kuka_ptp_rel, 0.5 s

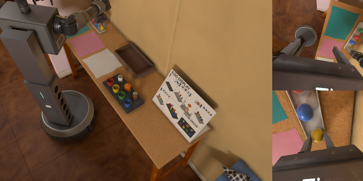R joints 83 23 -113 64 -64 5 90, 609 -269 43, 0 0 -100, 70 -72 0, 38. L joints 136 13 -118 126 -51 28 -114, 400 106 350, 0 0 -100, 72 -70 0, 110. Torso joints 816. Camera -1042 -934 1486, 57 11 -82, 21 -98 1

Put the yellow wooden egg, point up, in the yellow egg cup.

R: PTP_REL {A1 3.44, A2 2.01, A3 1.79, A4 4.65, A5 -3.63, A6 0.02, A7 1.79}
R: GRIP(36.4)
L: PTP_REL {A1 0.02, A2 0.00, A3 0.03, A4 0.06, A5 0.01, A6 -0.02, A7 0.06}
